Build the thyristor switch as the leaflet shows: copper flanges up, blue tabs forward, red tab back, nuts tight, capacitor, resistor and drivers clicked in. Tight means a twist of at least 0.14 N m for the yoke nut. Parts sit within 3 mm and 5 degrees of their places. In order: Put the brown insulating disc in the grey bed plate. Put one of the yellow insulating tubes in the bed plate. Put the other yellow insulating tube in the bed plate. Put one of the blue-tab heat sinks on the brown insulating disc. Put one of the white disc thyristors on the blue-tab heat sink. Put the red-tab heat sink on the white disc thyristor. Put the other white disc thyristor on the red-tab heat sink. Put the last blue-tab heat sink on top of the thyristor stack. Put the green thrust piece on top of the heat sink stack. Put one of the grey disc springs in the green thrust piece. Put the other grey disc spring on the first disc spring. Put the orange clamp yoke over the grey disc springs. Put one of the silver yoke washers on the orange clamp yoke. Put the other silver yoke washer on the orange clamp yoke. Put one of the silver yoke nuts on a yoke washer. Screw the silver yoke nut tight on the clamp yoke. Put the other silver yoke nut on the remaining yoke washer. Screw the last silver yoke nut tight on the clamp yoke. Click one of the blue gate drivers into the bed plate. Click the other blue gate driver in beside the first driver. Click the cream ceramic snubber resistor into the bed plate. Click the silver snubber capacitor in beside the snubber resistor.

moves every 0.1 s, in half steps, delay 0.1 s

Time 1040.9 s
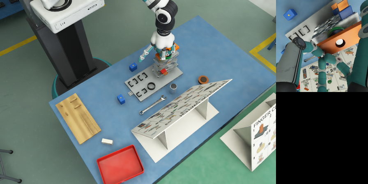C561 R525707420500600500558500419009t500488632i602467637m508510633r493511633l397466637e447592460

R494500501501602498500
R496500502501602498500r501496497
R496500502500604500500
R496500502500604500500
R496500502500602500500
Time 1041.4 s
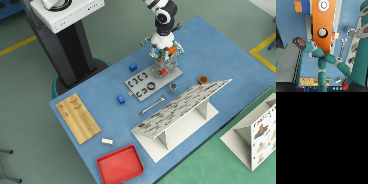C561 R525707419500600500454500411009t500488632i602467637m508510633r492510632l398466637e447592460

R496500502500602500500
R497500500500604500500
R497500500501604498500
R497500500501602498500
R497500500500596500500
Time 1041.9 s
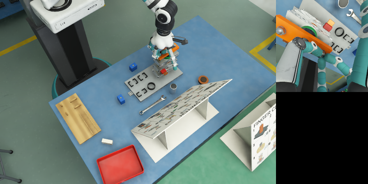C561 R525707420500600500401500489009t500488633i602467637m508511633r492510632l398466637e447592460

R497500500500560500500
R497500500500520500500t500501500r502498499
Rm499500500r501499500
Rt500499500m500501500r500501500
Rm501501500r499501500
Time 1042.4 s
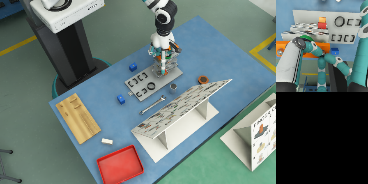C561 R525707420500600500403500526009t500488633i602467637m508511633r492510632l398466637e447592460

Rt500498500
Rm501501500r499502500
Rt500497500m502502500r498502500
Rm502502500r499502500
Ri502499499m501502500l498499499
Ri506498496m500501500l494498496
